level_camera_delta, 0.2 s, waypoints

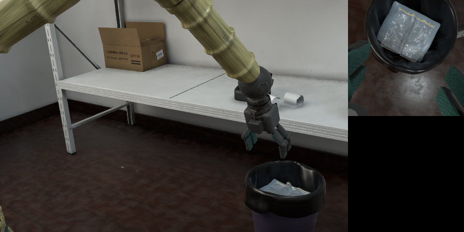R 241 498 1060, 22 94 27, 78 0 -62, 95. Camera 892, -2 34 94, 100 7 0

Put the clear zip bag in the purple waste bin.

done
